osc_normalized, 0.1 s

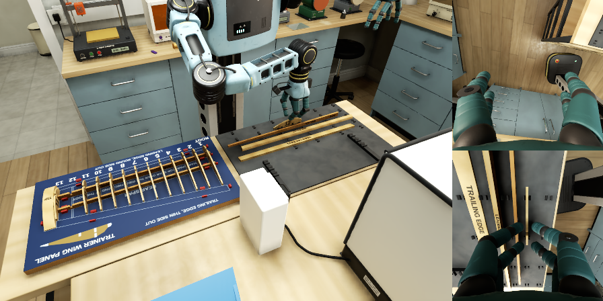R 366 10 913, 0 1 -100, -98 18 0, 12, tips 18 -14 131, 19 14 131, -19 13 131, -19 -14 131. L 303 507 1110, 0 0 -100, 0 -100 0, 112, tips 19 66 131, 19 -66 131, -19 -66 131, -19 66 131. Base. Camera 946 -637 1482, -64 40 -66, 55 83 -3

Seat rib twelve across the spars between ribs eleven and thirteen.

[-0.001, -0.005, -0.030, 0.000, 0.000, 0.000, 0.79, 0.000, 0.000, 0.000, 0.000, 0.000, 0.000, 0.000, 0.000, 0.000, 0.000, 0.000, 0.000, 0.000, 0.000, 0.000, 0.000, 0.000, 0.000, -1.00, 0.000, 0.000, 0.000, 0.000, 0.000, 0.000, 0.000, 0.000, 0.000, 0.000, 0.000, 0.000, 0.000, 0.000, 0.000]
